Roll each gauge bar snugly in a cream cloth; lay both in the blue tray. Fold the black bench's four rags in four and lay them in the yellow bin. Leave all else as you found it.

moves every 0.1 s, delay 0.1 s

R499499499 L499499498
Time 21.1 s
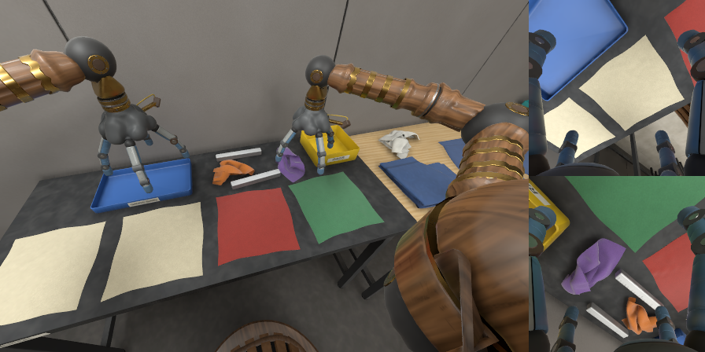C546 R539624400500600500406500466195t500390679i609500679m500609679r391500679e627563344 L411606367500600500594500535196t500610679i610500679m500390679r390500679e349544283 E479546

E510500
R500499498 L500499499 E535502
E568503
E597505
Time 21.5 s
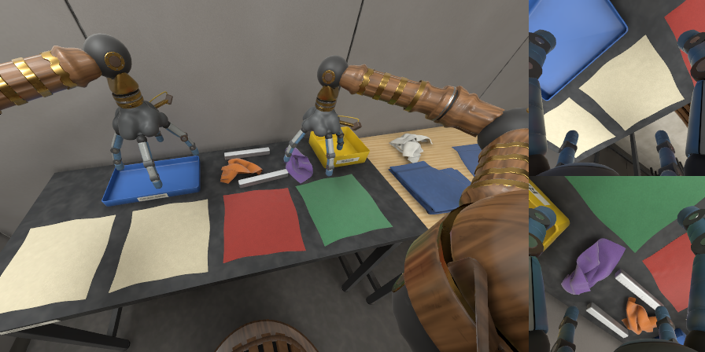C546 R553624397500600500404500473195t500390679i609500679m500609679r391500679e635563334 L423606373500600500596500527196t500610679i610500679m500390679r390500679e353544295 E484546

E612505
E608505
E586504
E552503
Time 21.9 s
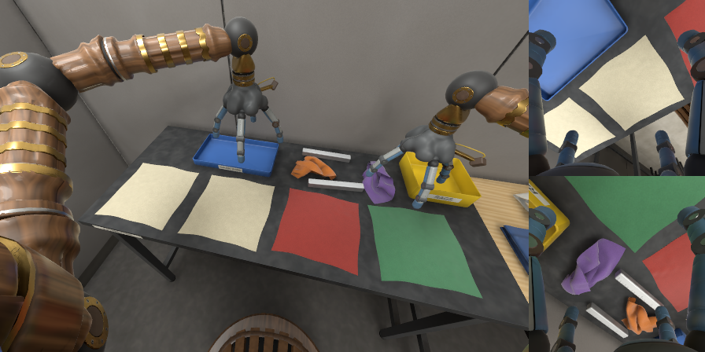C548 R621624355500600500402500519195t500390679i609500679m500609679r391500679e667563262 L494606393500600500598500481196t500610679i610500679m500390679r390500679e398543354 E511548

hold
hold
hold
hold
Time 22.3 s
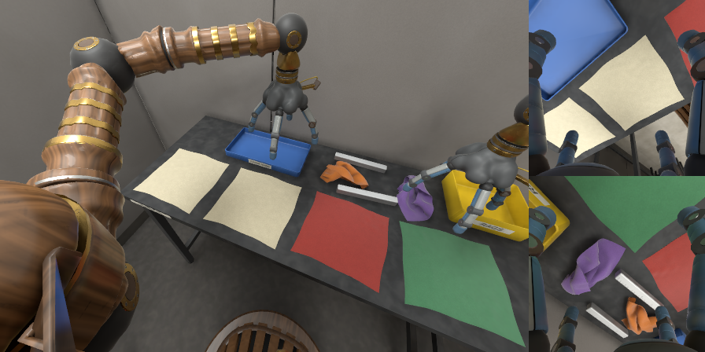C548 R636623339500600500405500532195t500390679i609500679m500609679r391500679e670563240 L515606392500600500595500469196t500610679i610500679m500390679r390500679e414543366 E518548

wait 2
R500499500500501500500t500503500i497500500m500497500r503500500 L502501498500499500500t500497500i496500500m500504500r504500500
R501498500500503500500t500509500i491500500m500491500r509500500 L507502497500497500500t500491500i491500500m500509500r509500500
R503498500500504500500t500512500i488500500m500488500r512500500 L513504496500496500500t500488500i488500500m500512500r512500500
R504499499500505500500t500510500i489500500m500489500r511500500 L516505495500495500500t500490500i489500500m500511500r511500500
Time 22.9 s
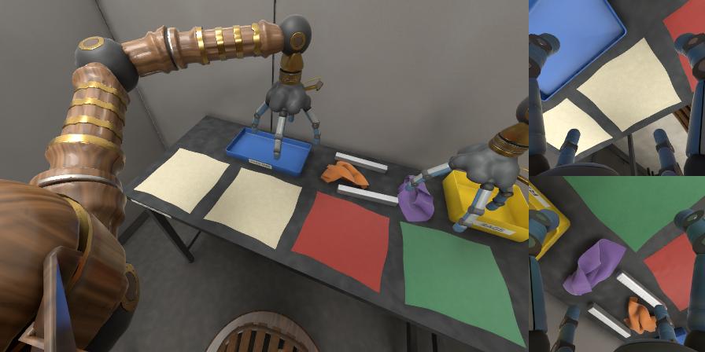C548 R637623339500600500406500535181t500399679i600500679m500600679r400500679e670563240 L519607391500600500596500472182t500601679i601500679m500399679r399500679e417543367 E518548

R505499499500505500500t500507500i489500500m500489500r511500500 L519505493500495499500t500493500i489500500m500511500r511500500
R505498500500506499500t500505500i489500500m500489500r511500500 L520505493501494499500t500495500i489500500m500511500r511500500
R504498500500506499500t500505500i489500500m500489500r511500500 L520506493501494500500t500495500i489500500m500511500r511500500
R504498500500506500500t500506500i489500500m500489500r511500500 L519506494500494500500t500494500i489500500m500511500r511500500
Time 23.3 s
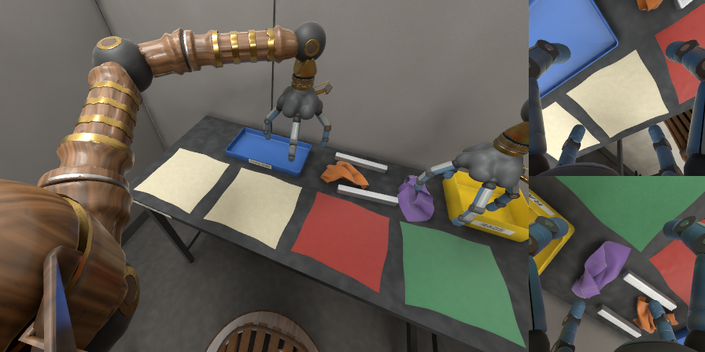C548 R639623339500600500409500542161t500407679i588500679m500588679r412500679e670563240 L527609389500600500598500480162t500593679i588500679m500411679r412500679e423544368 E518548

R505498500500506500500t500508500i489500500m500489500r511500500 L520506494500494499500t500492500i489500500m500511500r511500500
R505498500501506500500t500508500i489500500m500489500r511500500 L520506494500494499500t500491500i489500500m500512500r511500500
R505498500501506500500t500509500i489500500m500489500r511500500 L520506494500494500500t500491500i488500500m500512500r512500500
R505498499500506500500t500509500i489500500m500489500r511500500 L520505493500494500500t500491500i488500500m500512500r512500500
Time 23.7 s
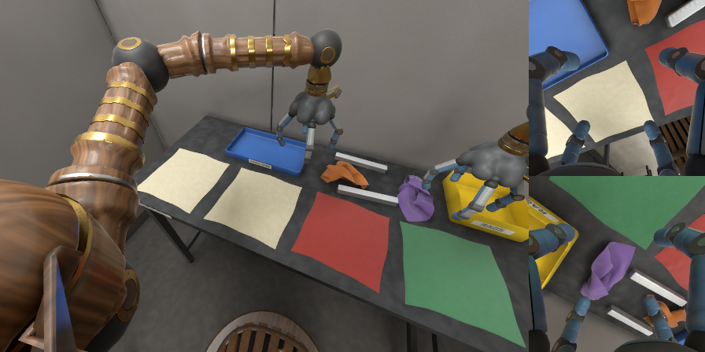C548 R642623339500600500414500551139t500417679i575500679m500575679r425500679e670563239 L536612386500600500599500489138t500583679i575500679m500425679r425500679e432544369 E518548

R505498500500506500500t500509500i488500500m500488500r512500500 L520505493501494499500t500491500i488500500m500512500r512500500
R504498500500506499500t500509500i488500500m500488500r512500500e499495504 L520506494501494499500t500491500i488500500m500512500r512500500
R504498500500506499500t500509500i488500500m500488500r512500500 L520506493500494499500t500491500i488500500m500512500r512500500
R505498500500506500500t500511500i487500500m500487500r513500500 L520506493500494499500t500489500i488500500m500512500r512500500
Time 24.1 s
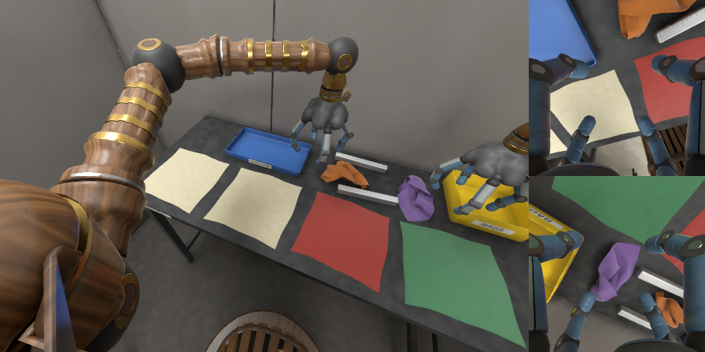C548 R644622340500600500419500559113t500428679i561500679m500561679r439500679e670562239 L546615384500600500600500499112t500571679i561500679m500440679r439500679e441545370 E518548

R505498500500506500500t500512500i487500500m500487500r513500500 L520506493500494500500t500488500i487500500m500512500r513500500
R505498500500506500500t500512500i493500500m500493500r507500500 L520507493500494500500t500488500i494500500m500506500r506500500
R505498500500506500500t500513500i494500500m500494500r506500500 L519507493500494499500t500487500i494500500m500506500r506500500
R505498500500506500500t500513500 L519507494501494499500t500487500i496500500r504500500
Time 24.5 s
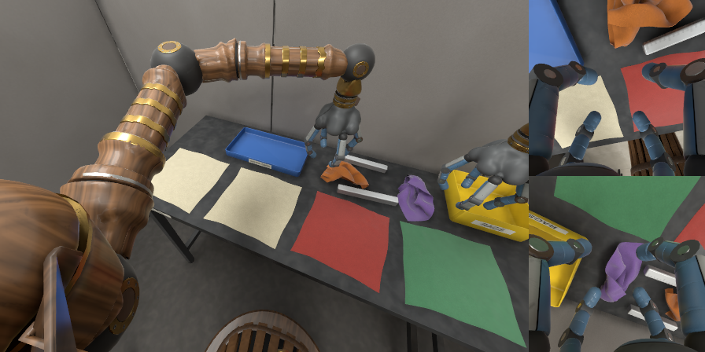C548 R647622340500600500425500566085t500443679i548500679m500548679r452500679e670561238 L555618381500600499600500509086t500557679i548500679m500451679r452500679e450546370 E518548

R504498500500506499500t500503499i493500498m500493498r507500498 L519507494501494500500t500497499i493500499m500507499r507500499
R505498500500506499500t500510496i482500494m500482494r518500494 L519508494500494500500t500490496i482500494m500518494r518500494
R505498500500506500500t500503499i498500499m500498499r502500499 L519509493500495499500t500498499i498500499m500502499r502500499
R505498500501506500500t500509498i493500498m500493498r507500498 L519509493501495499500t500491499i493500498m500507498r507500498
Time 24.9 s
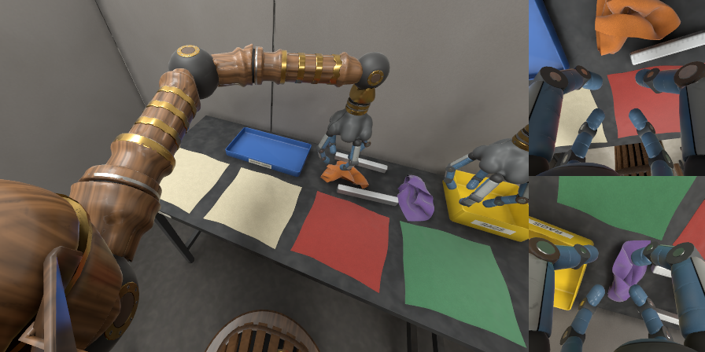C548 R650621340500600500432500573061t500455677i536500676m500536676r464500676e670561238 L564622378500600499598501518062t500545677i536500676m500464676r464500676e459548370 E518548

R505498499501506500500t500499502i509500503m500509503r491500503 L519508494501495499500t500501502i509500503m500491503r491500503
R505498499500506500500 L519508493500495499500
R504498500500506500500 L518510493500496500500
R504498500500506499500 L518511494500496500500
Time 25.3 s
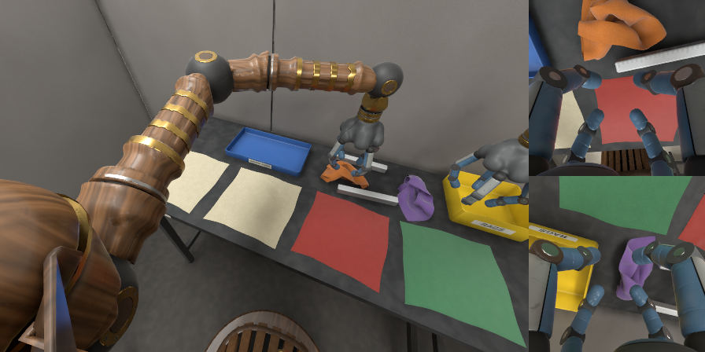C548 R653621341500600500439500579067t500456679i543500678m500543678r457500678e670561238 L573626376500600500597500526067t500544679i543500678m500457678r457500678e467550369 E518548

R505498500500506499500e499496504 L518510494500495499500
R505498500500506500500 L518509494501495499500i501500500r499500500
R505498500500506500500 L518510493501495500500
R505498500500507500500 L518510493500496500500
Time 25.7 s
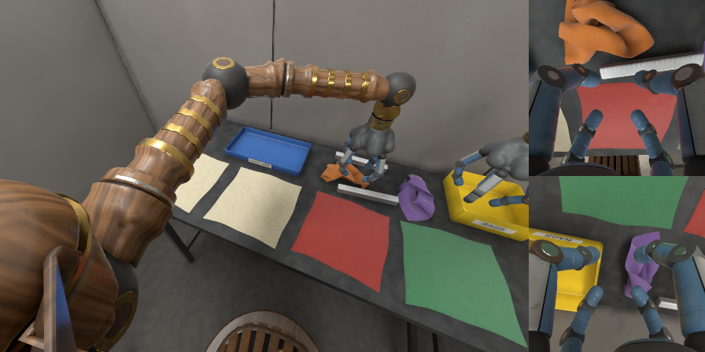C548 R655620341500600500446500584069t500456679i544500679m500544679r456500679e669559238 L582631373500600500595500533069t500545679i544500679m500456679r456500679e476553367 E518548

R505498500500506500500 L518511494500496499500
R505498500500506500500 L518511494501495499500
R504498500500506499500 L518510493501495499500
R504498500500506499500 L517510493500495499500
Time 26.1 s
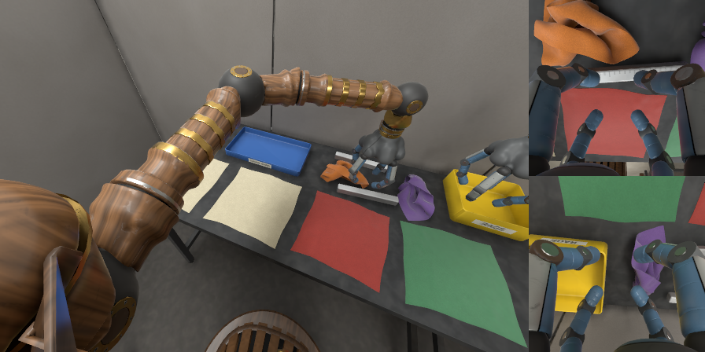C548 R658620341500600499456501590069t500456679i544500679m500544679r456500679e669559238 L592636370500600500591500540069t500545679i545500679m500456679r455500679e487557363 E518548

R504498499500505500500 L514509495500496500500
R503498499501504500500 L512507496501497500500
R502499500501503500500 L509504496501498499500
R500499500500502500500 L505502497500499499500
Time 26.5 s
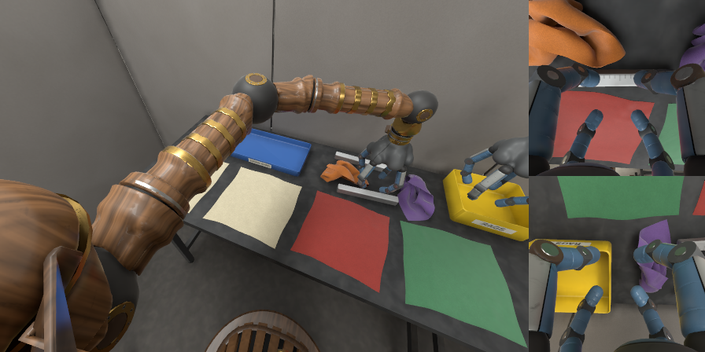C548 R660620341500600500462500592069t500456679i544500679m500544679r456500679e669559237 L597640369500600500589500545069t500545679i545500679m500456679r455500679e492559361 E518548

L501501499
hold
R499498499 L499499499
hold
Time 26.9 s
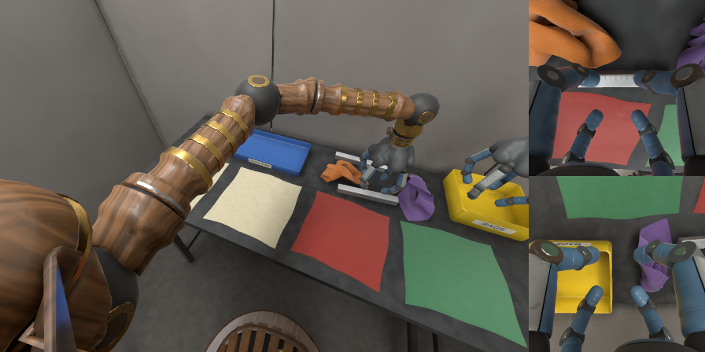C548 R661620341500600500463500593069t500456679i544500679m500544679r456500679e669559238 L598641368500600500589500545069t500545679i545500679m500456679r455500679e494560361 E518548

hold
hold
R498499499 L498498499
R497498499
L498498499
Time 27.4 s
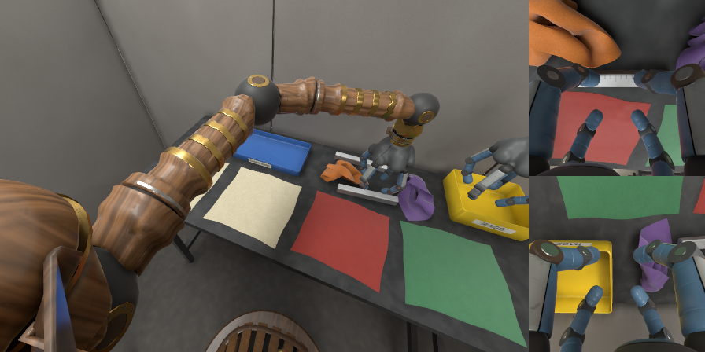C548 R660620341500600500463500593069t500456679i544500679m500544679r456500679e669559238 L598640368500600500589500545069t500545679i545500679m500456679r455500679e494560361 E518548

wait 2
R499499499
L498501499
L498505499
L499509499
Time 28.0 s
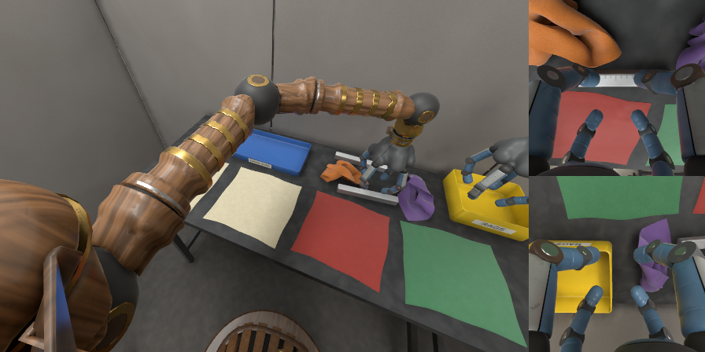C548 R660619341500600500463500593069t500456679i544500679m500544679r456500679e669559238 L598641368500600500589500545069t500545679i545500679m500456679r455500679e494560361 E518548

L499513499
L499516499
L498518499
L498519500
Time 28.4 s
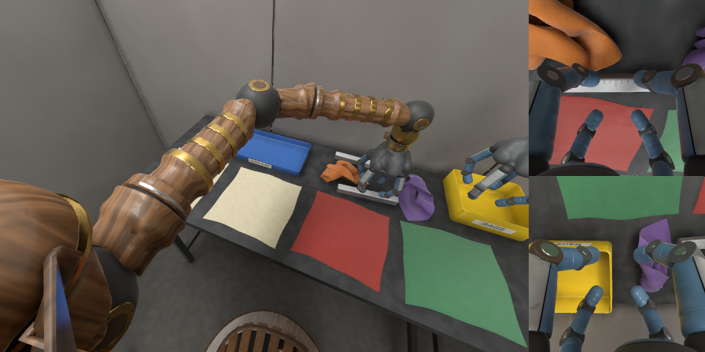C548 R660619341500600500463500593069t500456679i544500679m500544679r456500679e669559238 L598647368500600500589500545069t500545679i545500679m500456679r455500679e494563361 E518548

L499519500
L499517499
L499514499
L499510499
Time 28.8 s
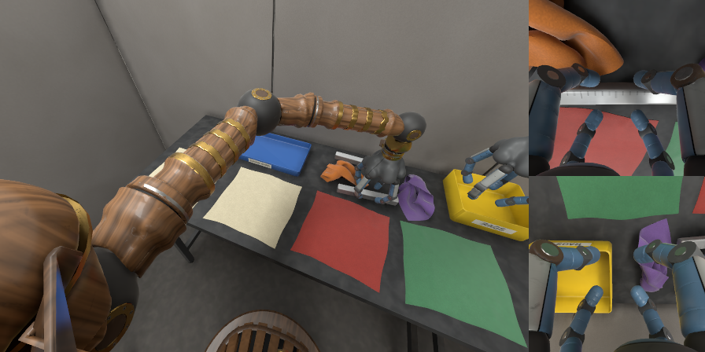C548 R660619341500600500463500593069t500456679i544500679m500544679r456500679e669559237 L598655368500600500589500545069t500545679i545500679m500456679r455500679e495567360 E518548

L498507499
L498504499
hold
hold
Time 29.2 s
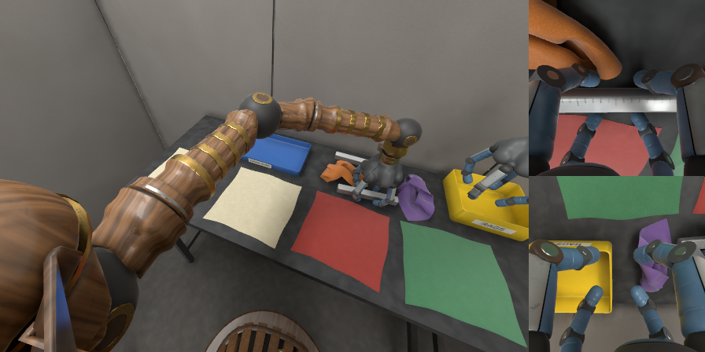C548 R660619341500600500463500593069t500456679i544500679m500544679r456500679e669559237 L598659368500600500589500545069t500545679i545500679m500456679r455500679e495570360 E518548

hold
Lt500495500i495500500m500505500r505500500
Lt500489500i489500500m500511500r511500500
Lt500488500i488500500m500512500r512500500
Lt500488500i488500500m500512500r512500500
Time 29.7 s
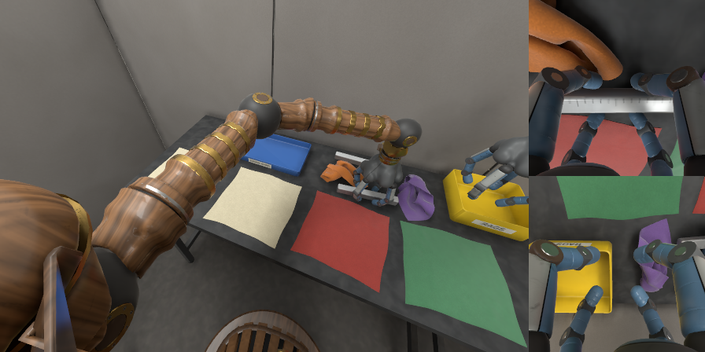C548 R660619341500600500463500593069t500456679i544500679m500544679r456500679e669559237 L598659368500600500589500545055t500537679i538500679m500462679r462500679e495570360 E518548

Lt500488500i488500500m500512500r512500500
Lt500496498i493500497m500508497r507500497
Lt500484492i478500489m501524488r523501488
Lt500474485i465499479m502537478r537501478
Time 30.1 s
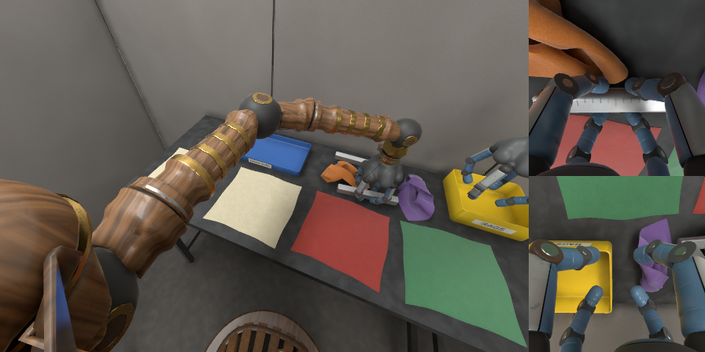C548 R660619341500600500463500593069t500456679i544500679m500544679r456500679e669559238 L598659368500600500589500545040t500530679i529501679m498470680r470498679e495569360 E518548

Lt500477489i471498484m503531483r530502484
Lt500479489i474495485m506528484r529506484
Lt500483491i481491489m506522487r522510488
Lm506522488
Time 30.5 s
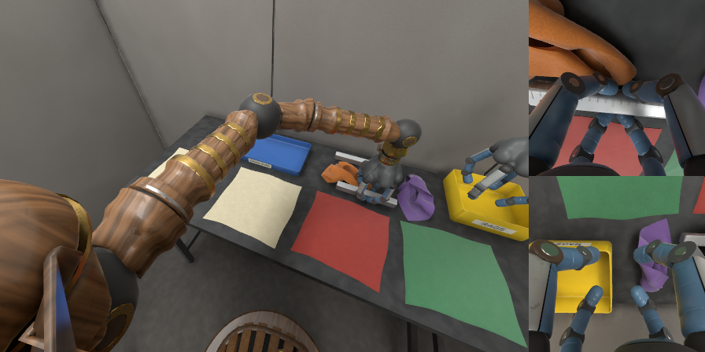C548 R660619341500600500463500593069t500456679i544500679m500544679r456500679e669559237 L598659368500600500589500545028t500525678i520509675m494477677r478489676e495570360 E518548

hold
hold
L499498499
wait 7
L498497499
hold
L499497500
hold
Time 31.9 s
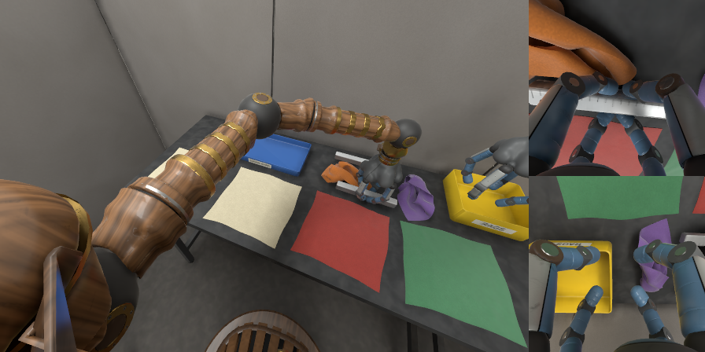C548 R660619341500600500463500593069t500456679i544500679m500544679r456500679e669559237 L598659368500600500589500545028t500525678i520509675m494477677r478489676e495570360 E518548

hold
L498493499
L498488499
L499484499
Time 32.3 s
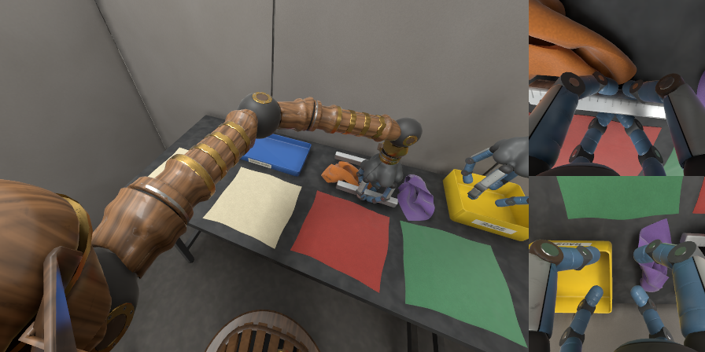C548 R660619341500600500463500593069t500456679i544500679m500544679r456500679e669559237 L598658368500600500589500545028t500525678i520509675m494477677r478489676e495569360 E518548

L499480498t500482490i479491488m506524486r523511487
L498476498t500479489i476491486m506528484r526511485
L497476499t500477487i473491483m506531481r529511482
L493478500t500476486i471490481m506532479r531511480
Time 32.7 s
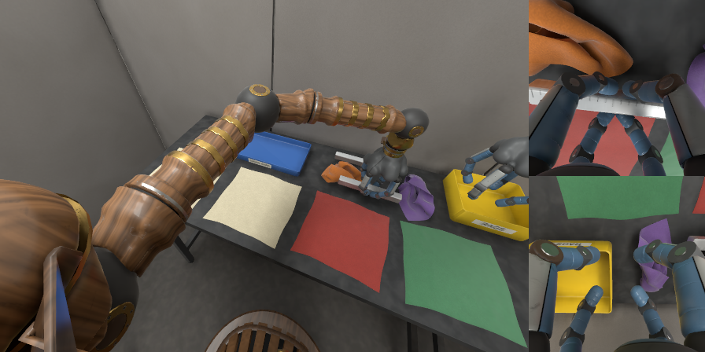C548 R660619341500600500463500593069t500456679i544500679m500544679r456500679e669559237 L598650368501600500589500545027t500524678i520510675m494478677r478489676e494565361 E518548

L489479499i473489483r530512481
L485482499t500478486i475487484m506530480r528513482
L483485498t500478487i476486485m505530481r526513483
L483488498
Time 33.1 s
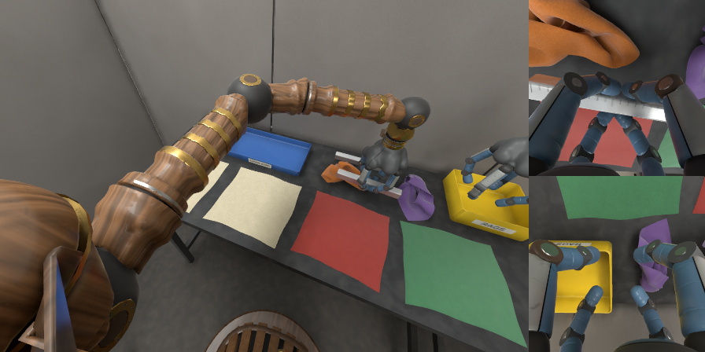C548 R660619341500600500463500593069t500456679i544500679m500544679r456500679e669559237 L592642368501600500589499545026t500523677i518512674m495478677r480488675e487559363 E518548

L486490498t500479488i477486486m505529481r526514484
L490492499
L493494499
Li478485486m505529482r525515485
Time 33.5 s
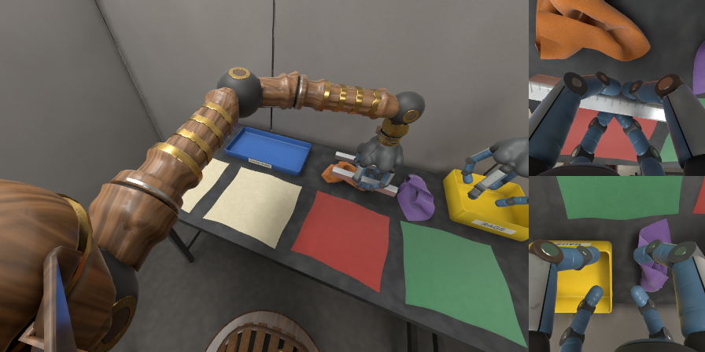C548 R660619341500600500463500593069t500456679i544500679m500544679r456500679e669559237 L588639368501600500589499545026t500524678i518512674m494478677r480488675e484557365 E518548

hold
hold
L498497499t500480488i478484487m505528482r525516485
L497497499
R496499502t500504499i495500499m500495499r505500499 L491497501i478483487
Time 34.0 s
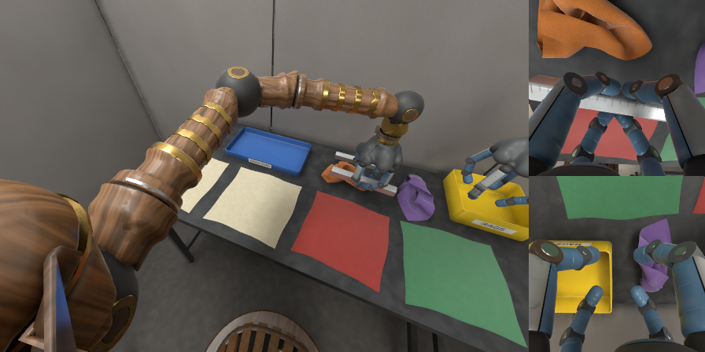C548 R660619341500600500463500593069t500456679i544500679m500544679r456500679e669559237 L587639368500600500589500545026t500524678i518512674m494478677r480488675e483557365 E518548

R493500505t500502500i499500500m500499500r501500500 L483497502
R489500509t500504499i495500499m500495499r505500499e498499513 L473497503
R486501511t500499501i501500501m500501501r499500501 L467497503i478482486r525517484e474500508
R485501512 L462496504e470501508
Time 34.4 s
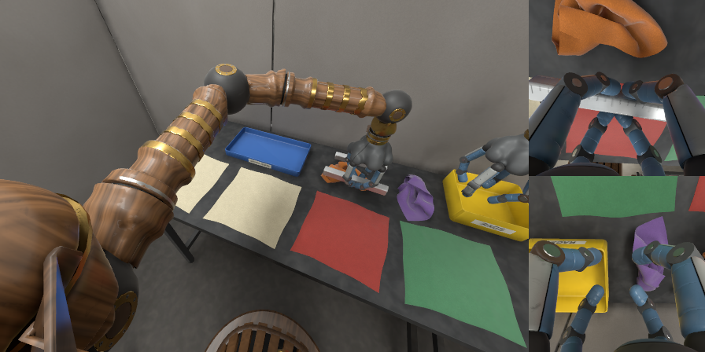C548 R657621345500600500463500593062t500459678i541500678m500541678r459500678e669559242 L577639369501600500589499545026t500524677i518511675m494478677r480488675e472556368 E518548

R485502513 L460497504e467500507
R486501514i501500500m500501500r499500500 L460496504e465497506
R485501514 L459496504i479481486m505528482r525518484e465499505
R485502514 L459496504
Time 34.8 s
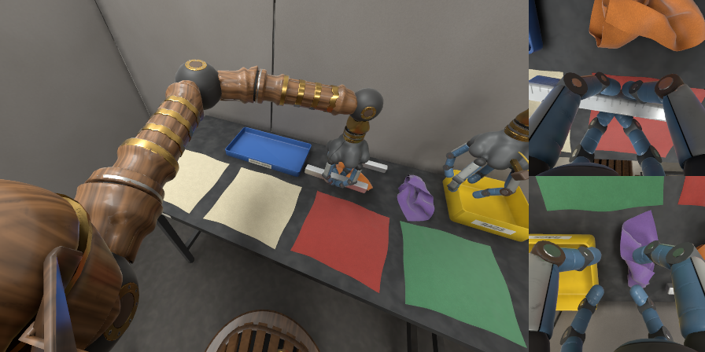C548 R652622351500600500463500593066t500457679i542500679m500542679r457500679e668560247 L562639371501600500589499545026t500524677i518511675m494478677r480488675e460556371 E518548

R485503513 L459496504
R485502513 L460496504
R485501514 L460496504
R485501514 L460496504
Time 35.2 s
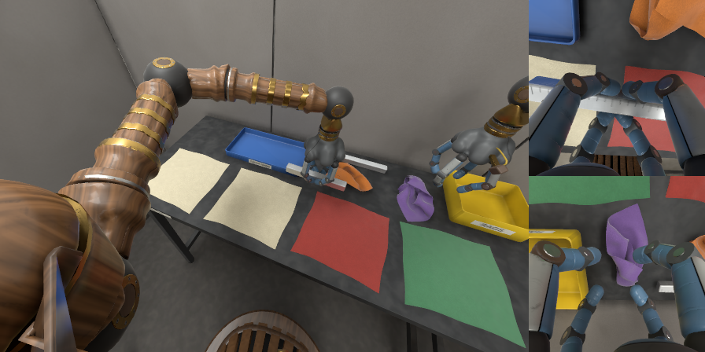C548 R646624357500600500463500593066t500457679i543500679m500543679r457500679e666561254 L545638373501600500589499545026t500524677i518511674m494478677r480488675e442555372 E518548

R485501514 L459497505i479480486r525519484
R485502514 L459497505
R485502514e492501521 L459497504
R485502513e492500520 L459496504
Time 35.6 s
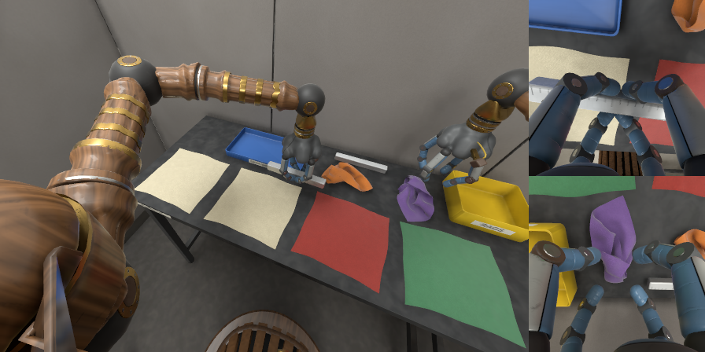C548 R640625364500600499463500593066t500457679i543500679m500543679r457500679e664562261 L527638376501600500589499545026t500524677i518511674m494478677r479488675e425553370 E518548

R485501514e492500518 L459496504
R485502514 L459497504
R485503514 L460497504i479479487m505529482r526520484
R486503514 L460497504
